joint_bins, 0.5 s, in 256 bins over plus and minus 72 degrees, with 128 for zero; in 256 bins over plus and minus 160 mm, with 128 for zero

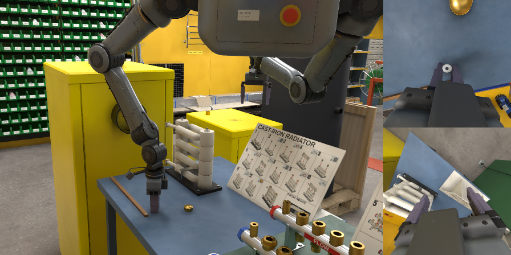R joints 30 -12 -28 79 11 -112 19, 535 6 347, 0 0 -100, 0 -100 0, 94. L joints 36 55 -123 95 -9 -33 35, 127 333 12, 0 -1 -100, -98 -20 0, 23. Torso joints 681. Base. Camera -940 15 608, 95 17 -26, 18 -98 3

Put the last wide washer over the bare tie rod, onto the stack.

128 128 128 128 128 128 128 255 142 143 136 150 105 123 148 47 128 128 128 128
